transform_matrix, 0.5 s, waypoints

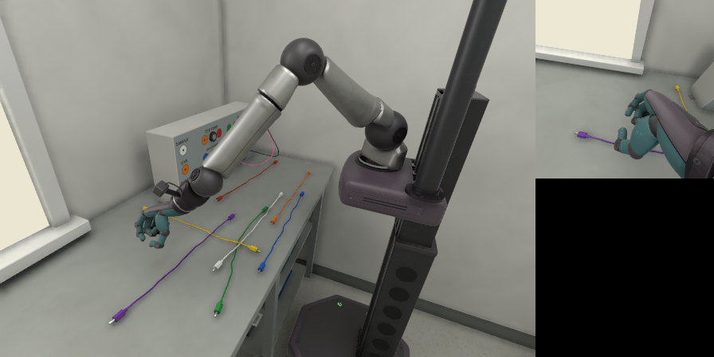R 559 479 976, 8 49 -87, 98 -18 -1, 13, tips 17 27 107, 17 67 108, 6 43 74, -10 40 66, -21 39 59. Base. Camera 74 862 1455, 34 -82 -45, -92 -40 4
matrix: 0.159 0.984 0.078 0.559 0.854 -0.176 0.489 0.479 0.495 -0.011 -0.869 0.976; gripper: 0.013; thumb: 0.017 0.027 0.107; index: 0.017 0.067 0.108; middle: 0.006 0.043 0.074; ring: -0.010 0.040 0.066; little: -0.021 0.039 0.059
base: 0.000 0.000 0.000

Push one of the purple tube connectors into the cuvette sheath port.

matrix: 0.076 0.996 0.044 0.558 0.896 -0.088 0.435 0.572 0.437 0.007 -0.899 0.884; thumb: 0.017 0.027 0.106; ring: -0.010 0.040 0.067
base: 0.000 0.000 0.001
